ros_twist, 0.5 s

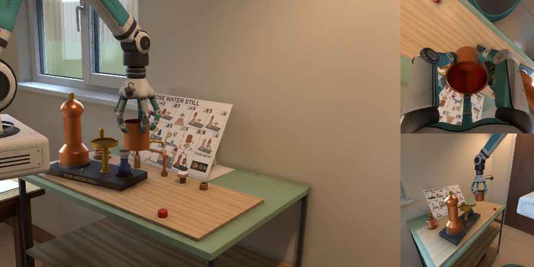R 507 122 228, 0 -1 -100, 11 99 -1, 73, tips 0 -45 146, 43 -14 146, 26 36 147, -26 36 147, -43 -14 147. Base. Camera -105 -936 492, 62 75 -23, 78 -63 3

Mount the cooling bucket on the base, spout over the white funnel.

twist: {linear: {x: -0.028, y: 0.159, z: 0.036}, angular: {x: -0.01, y: 0.00, z: -0.69}}
gripper: {position: 0.058}
thumb: {thumb_x: 0.000, thumb_y: 0.000, thumb_z: 0.000}
index: {index_x: 0.000, index_y: 0.000, index_z: 0.000}
middle: {middle_x: 0.000, middle_y: 0.000, middle_z: 0.000}
ring: {ring_x: 0.000, ring_y: 0.000, ring_z: 0.000}
little: {little_x: 0.000, little_y: 0.000, little_z: 0.000}
cmd_vel: {linear: {x: 0.000, y: 0.000}, angular: {z: 0.000}}
